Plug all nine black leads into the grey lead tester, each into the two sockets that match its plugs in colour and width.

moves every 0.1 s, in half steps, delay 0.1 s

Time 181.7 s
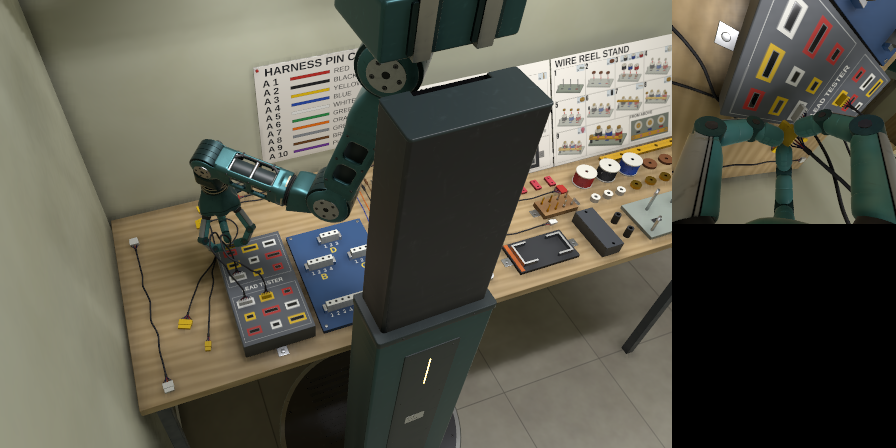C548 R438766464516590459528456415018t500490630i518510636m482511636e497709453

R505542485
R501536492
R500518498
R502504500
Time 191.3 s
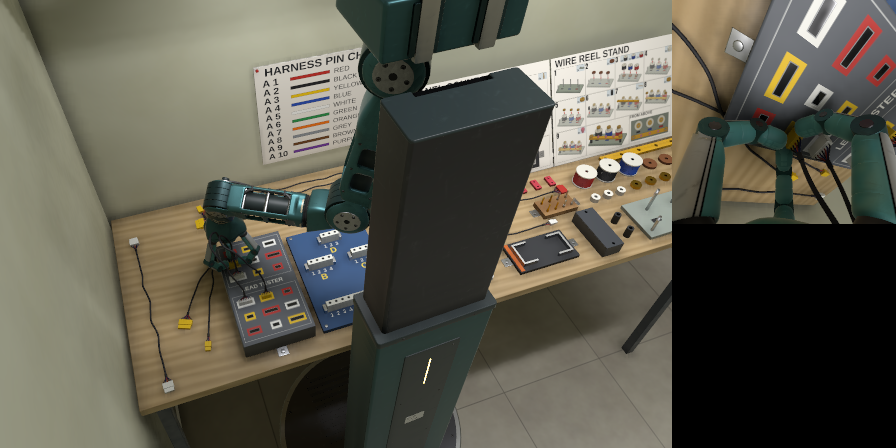C548 R438778464507598482533480408016t500494627i519511636m482510635e505711448

Rt500500501
hold
R500500500500500500500
hold
Rt500500499
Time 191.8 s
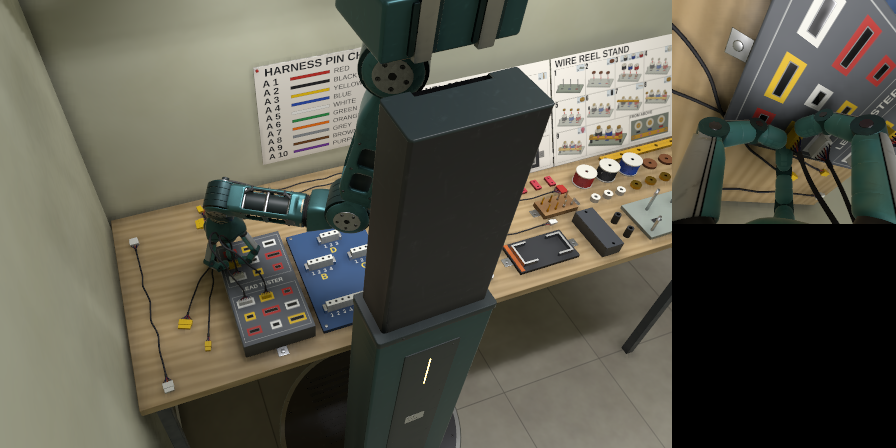C548 R438778464507598481533480408016t500493628i519511636m482510636e505711448

hold
hold
R500506500504500501500t500496502i482490486m517490487
R502510498508500501500t500487506i493496495m506497495
R502512498509502504500t500482508i503502500m496502500
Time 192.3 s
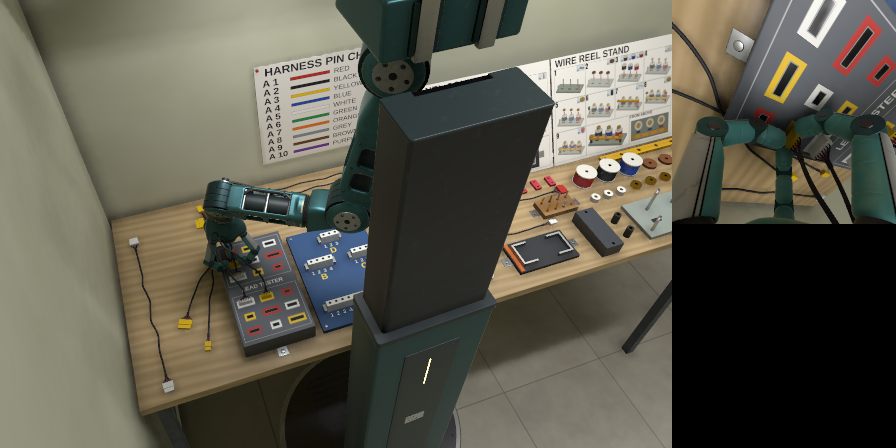C548 R438778464507598483533482407018t500491629i519511636m482510635e505711448

R502512498509502504500t500485506i505503501m494503501
R500508498510500502500t500489505i506503502m493504502
R500506500510500502500t500489506m496502502
R500506500506500501500t500490505
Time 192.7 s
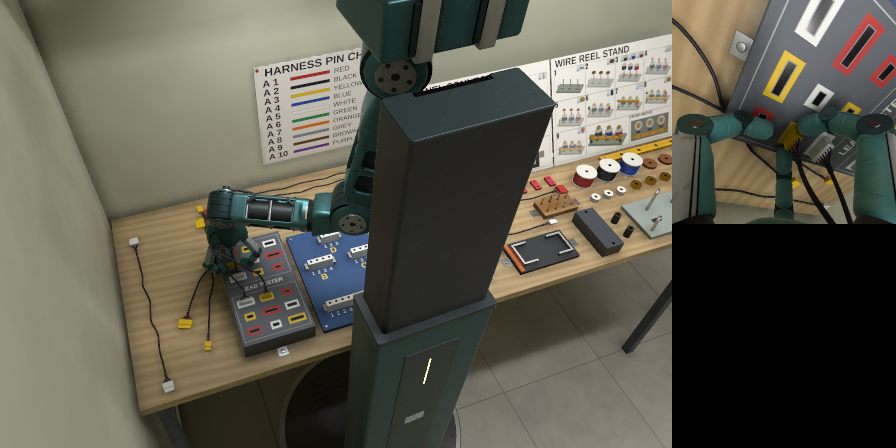C548 R438778464504599491533490406033t500478633i522513636m477513635e507711447

Rt500491505
R502508502t500491506
hold
R502506500t500493506
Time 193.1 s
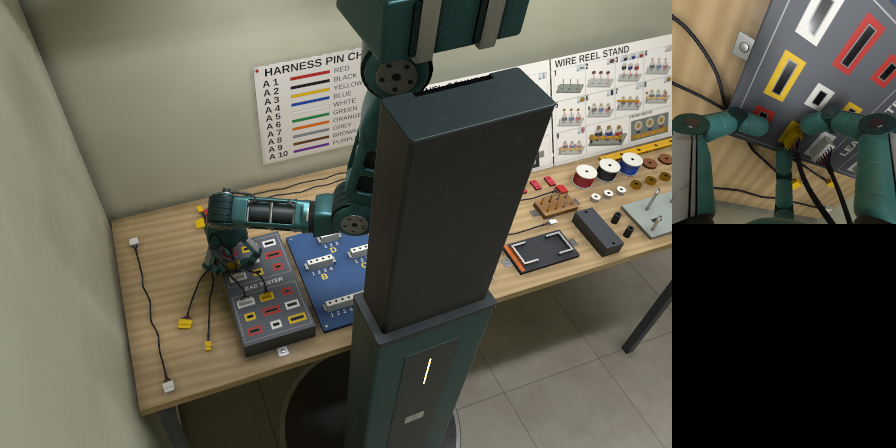C548 R438778464503600493533492406038t500473635i524514636m477513636e507711446

R502482502489500496500i499500500
R501456504479500492500
R496456509483500495500t500500501
R493470515t500505497m501500500
